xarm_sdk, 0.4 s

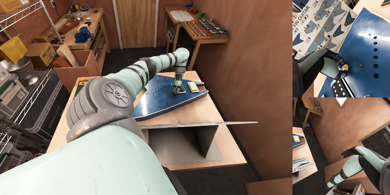R 342 36 573, 0 0 -100, 100 0 0, 81, tips 13 -10 103, 18 89 104, 3 90 105. L 440 439 59, 0 0 -100, 57 82 0, 18, tips 12 -23 105, 20 -54 105, 4 -54 105. Base. Head 60 49. Camera 34 70 604, 32 57 -75, 87 -50 0
right.set_servo_cartesian([341.8, 36.4, 573.3, -179.9, 0.0, 90.1])
right.set_gripper_position(850)
right.move_thumb(12.6, -10.3, 103.3)
right.move_index(17.8, 89.0, 104.3)
right.move_middle(3.4, 89.6, 105.3)
left.set_servo_cartesian([440.4, 439.5, 59.3, -179.9, -0.1, 145.4])
left.set_gripper_position(188)
left.move_thumb(12.5, -23.5, 104.6)
left.move_index(20.0, -53.7, 105.3)
left.move_middle(4.5, -54.2, 105.4)
base.move(0.0, 0.0, 0.0)
head.move(60.3, 48.7)

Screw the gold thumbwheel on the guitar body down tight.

right.set_servo_cartesian([340.8, 38.0, 573.5, -179.9, 0.0, 90.1])
left.set_servo_cartesian([439.7, 441.1, 59.9, -180.1, -0.4, 196.3])
left.set_gripper_position(224)
left.move_thumb(12.7, -22.9, 104.5)
left.move_index(19.3, -55.7, 105.4)
left.move_middle(4.5, -56.7, 105.4)
head.move(60.1, 48.6)
